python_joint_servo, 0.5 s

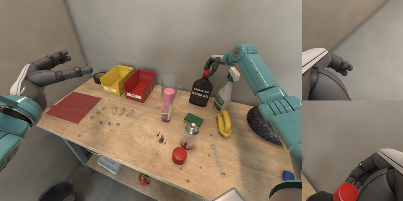R joints 50 52 -10 61 51 -60 9, 594 -587 243, 27 11 -95, 89 -41 21, 32, tips 15 19 124, 21 66 126, 4 66 126. L joints 44 24 -40 139 2 -67 132, 458 22 465, 44 -90 7, -90 -44 -3, 96, tips 15 12 123, 21 -106 124, 4 -106 125. Torso joints 436. Camera 109 -33 601, 70 -30 -66, -39 -92 0
right.servo_j([0.864, 0.915, -0.175, 1.060, 0.883, -1.045, 0.153])
right.gripper.move(0.032)
right.move_thumb(0.015, 0.019, 0.124)
right.move_index(0.021, 0.066, 0.126)
right.move_middle(0.004, 0.066, 0.126)
left.servo_j([0.771, 0.418, -0.692, 2.419, 0.031, -1.161, 2.301])
left.gripper.move(0.096)
left.move_thumb(0.015, 0.012, 0.123)
left.move_index(0.021, -0.106, 0.124)
left.move_middle(0.004, -0.106, 0.125)
torso.move(0.436)

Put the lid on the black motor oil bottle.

right.servo_j([1.122, 0.834, -0.265, 0.733, 0.866, -1.149, 0.023])
right.gripper.move(0.017)
right.move_thumb(0.017, 0.038, 0.121)
right.move_index(0.020, 0.055, 0.122)
right.move_middle(0.004, 0.060, 0.124)
